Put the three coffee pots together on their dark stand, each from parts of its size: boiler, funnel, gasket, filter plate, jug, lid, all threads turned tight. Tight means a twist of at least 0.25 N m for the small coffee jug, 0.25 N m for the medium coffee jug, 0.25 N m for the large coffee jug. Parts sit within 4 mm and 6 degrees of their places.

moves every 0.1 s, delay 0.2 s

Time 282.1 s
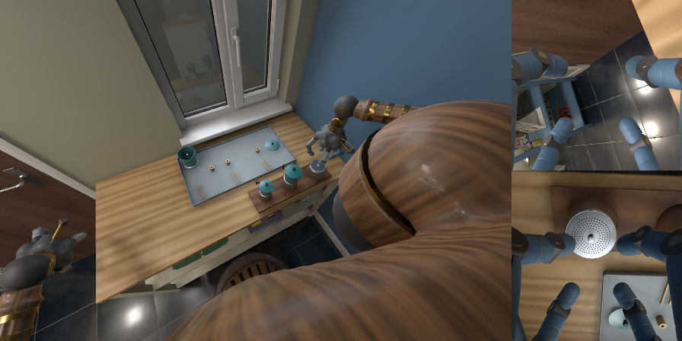C556 R586666382500600501404500527073t500453679i546500679m500546679r454500679e656567310 L315675276437570532567529568090t500555679i554500679m500445679r446500679e387639154 E471557

R450499505e478506541
R448503505e476506542
R448504504
R449504503500499501500
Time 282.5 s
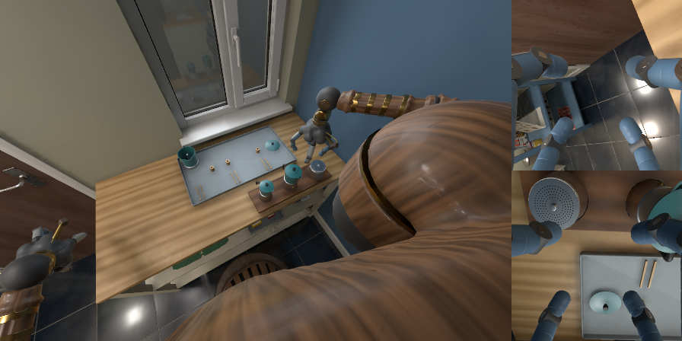C556 R564661384501600500404501527105t500437679i562500679m500562679r438500679e646568329 L315675276437570532567529568090t500555679i554500679m500445679r446500679e387639153 E471557

R449504504
R449505504
R449504504e463509536
R449504504e460506535
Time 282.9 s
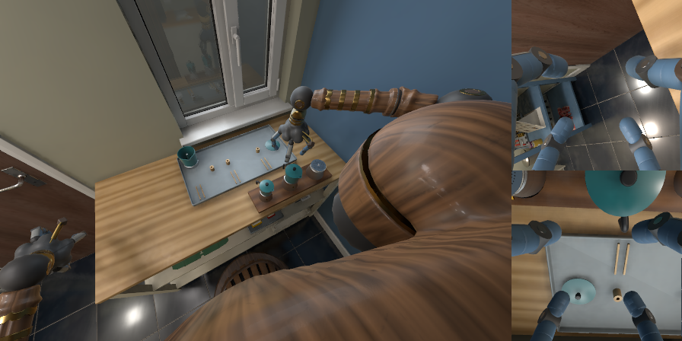C556 R541663386500600500404500526106t500437679i562500679m500562679r437500679e632573346 L315674276437570532567529568090t500555679i554500679m500445679r446500679e387638153 E471557

R449504505
R449504504
R449504504
R449504504
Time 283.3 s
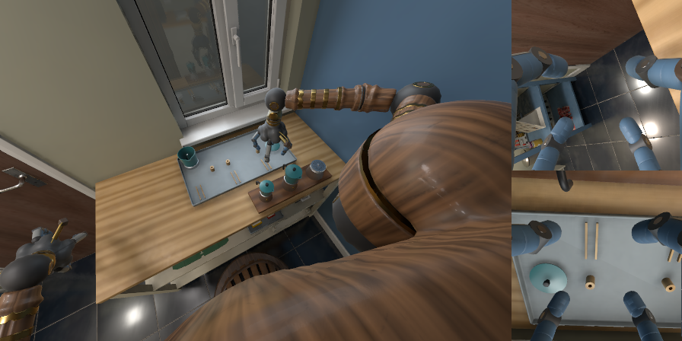C556 R521666388500600499404501526106t500437679i562500679m500562679r437500679e619576358 L315675276437571532567529568090t500555679i554500679m500445679r446500679e387638153 E471557

R449504504e451505524
R450504505
R450504505
R450504504
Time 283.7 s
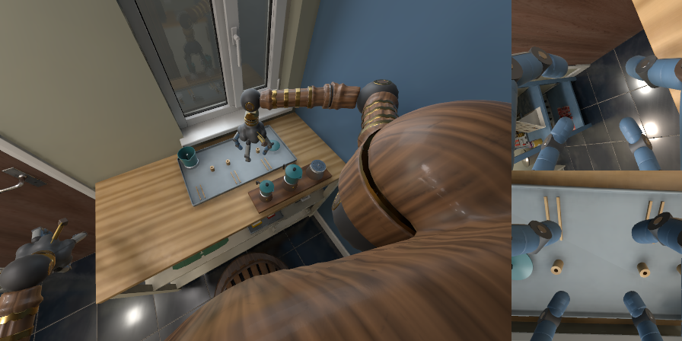C556 R495668391501600499404501526106t500437679i562500679m500562679r437500679e593580371 L315675275437571532567529568090t500555679i554500679m500445679r446500679e387638153 E471557

R450504504e449505513
R450504505e448502511
R450504505501499501500
R450504504
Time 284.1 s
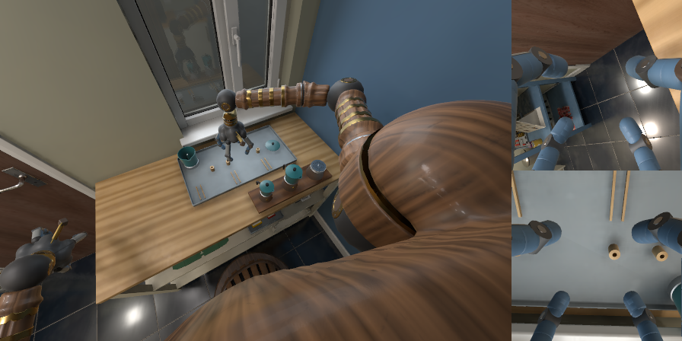C556 R475670393501600499404501526106t500437679i562500679m500562679r437500679e577583376 L315675275437571532567529568090t500555679i554500679m500445679r446500679e388638153 E471557

R450504504
R450504505e446502500
R450504505
R450504505
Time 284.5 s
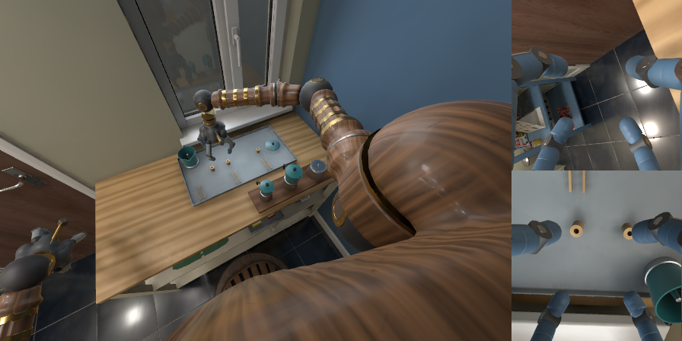C556 R450672396501600499403501526106t500437679i562500679m500562679r437500679e548585378 L315675275437571532567529568090t500555679i554500679m500445679r446500679e388638153 E471557

R451505505
R451504505e444502487
R453503505e443498485
R456503505
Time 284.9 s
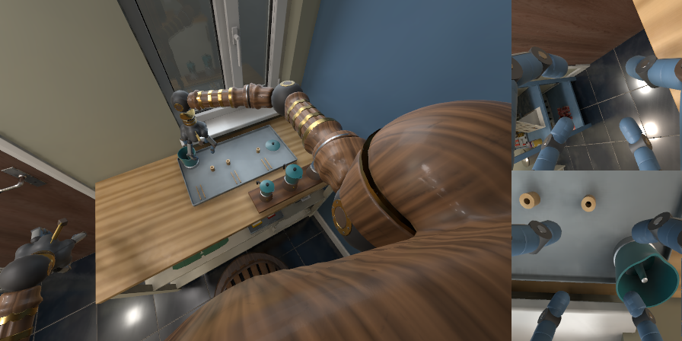C556 R430674398501600499403501525106t500437679i562500679m500562679r437500679e530586375 L316675275437571532567529568090t500555679i554500679m500445679r446500679e388638153 E471557

R467502504
R479501503
R492499502
R500499501
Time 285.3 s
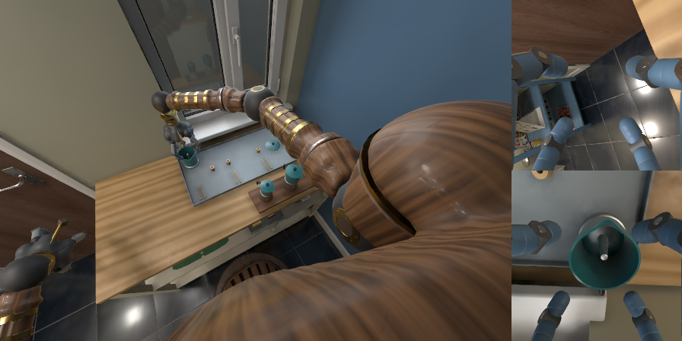C556 R409676400501600499403501526106t500437679i562500679m500562679r437500679e506586367 L316675275437571532567529568090t500555679i554500679m500445679r446500679e389638153 E471557

hold
R502499500
R501501499
R502508500
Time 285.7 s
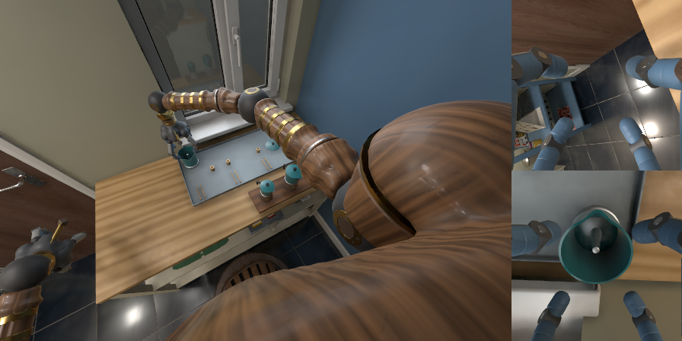C556 R408676400500600500403500525106t500437679i562500679m500562679r437500679e505586367 L316675275437571532567529568090t500555679i554500679m500445679r446500679e388638153 E471557

R503515500
R503518500
R502518500500500500500
R502518499
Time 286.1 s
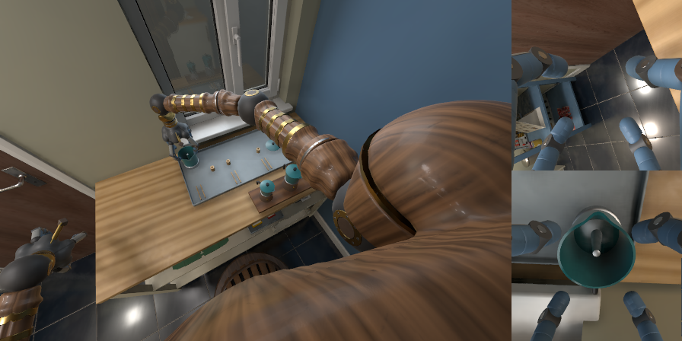C556 R408680401500600500403500525106t500437679i562500679m500562679r437500679e505588366 L316675275437571532567529568090t500555679i554500679m500445679r446500679e388638153 E471557

R502516498
R502509499e494504495
Re495499497
hold
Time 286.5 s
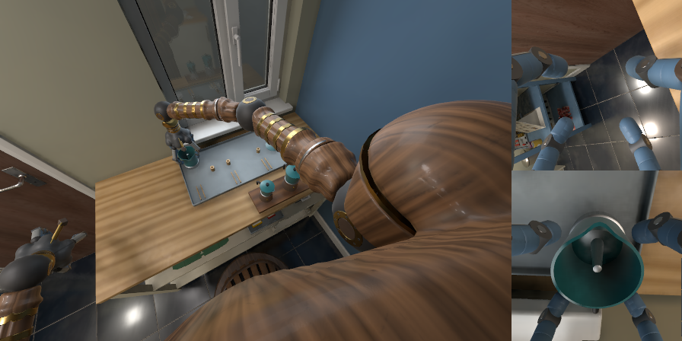C556 R408688400500600500403500525106t500437679i562500679m500562679r437500679e503593364 L316675275437571532567529568090t500555679i554500679m500445679r446500679e388638153 E471557

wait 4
R502499499
hold
hold
hold
Rt500505500i495500500m500495500r505500500
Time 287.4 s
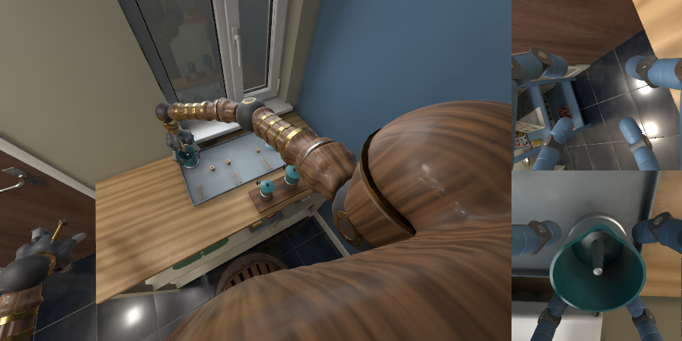C556 R408689401500600500403500525106t500437679i562500679m500562679r437500679e503593364 L316675275437571532567529568090t500555679i554500679m500445679r446500679e389638153 E471557

hold
Rt500505500i495500500m500495500r505500500
Rt500505500i495500500m500495500r505500500
Rt500505500i495500500m500495500r505500500
Rt500505500i499500500m501500500r505500500
Rt500499500i501500500m500501500r501500500
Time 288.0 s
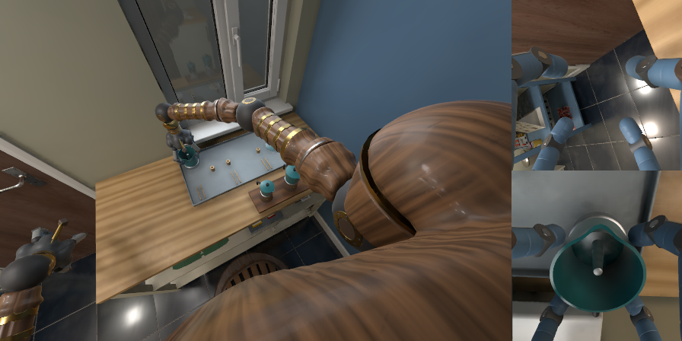C556 R408689401500600500403500525093t500444679i557500679m500557679r444500679e503593364 L316675275437571532567529568090t500555679i554500679m500445679r446500679e389638153 E471557

Rt500507498i489500497m500489497r510500497
Rt500514496i478500494m500478494r520500494
Rt500520494i470500491m500471491r528500491
Ri472500491
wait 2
R503488498m501473492
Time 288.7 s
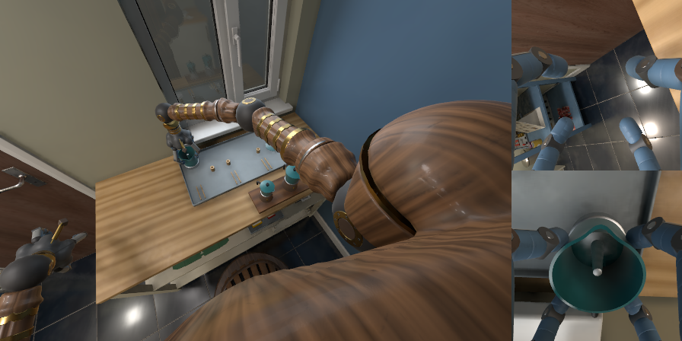C556 R408689401500600500403500525088t500447678i555500678m499555678r447500678e503593364 L316675275437571532567529568090t500555679i554500679m500445679r446500679e389638153 E471557

R504476496
R503463497
R503456498e504477508
R509456499500499500500e509476510
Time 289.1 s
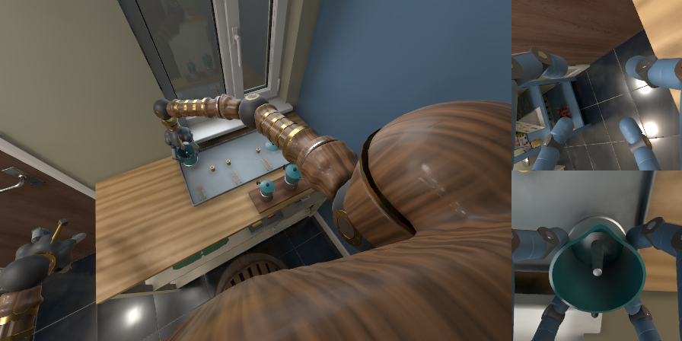C556 R409683400500600500403500525088t500447678i555500678m499555678r447500678e506591366 L316675275437571532567529568090t500555679i554500679m500445679r446500679e389638152 E471557

R516462497499497500500e515481511
R528472497499491500500
R539481496500485500500
R548487495499482500500
